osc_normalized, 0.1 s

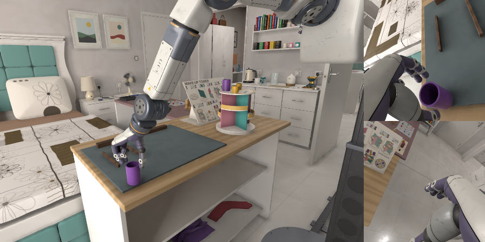R 370 -390 542, 0 0 -100, 100 0 0, 96, tips 15 -12 123, 21 106 124, 4 106 125, -13 107 122, -28 104 102. L 275 714 87, 0 0 -100, -86 -50 0, 59, tips 15 -10 124, 24 -84 126, 6 -84 125, -10 -41 66, -22 -39 60. Base. Camera -324 876 403, 82 -49 -29, -51 -86 -3

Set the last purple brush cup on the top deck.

[0.000, 0.000, 0.000, 0.000, 0.000, 0.000, -1.00, 0.000, 0.000, 0.000, 0.000, 0.000, 0.000, 0.000, 0.000, 0.000, 0.000, 0.000, 0.000, 0.000, 0.000, 0.000, 0.004, -0.003, -0.033, 0.000, 0.000, 0.000, -0.24, 0.000, 0.000, 0.000, 0.000, 0.000, 0.000, 0.000, 0.000, 0.000, 0.000, 0.000, 0.000, 0.000, 0.000, 0.000, 0.000, 0.000, 0.000]
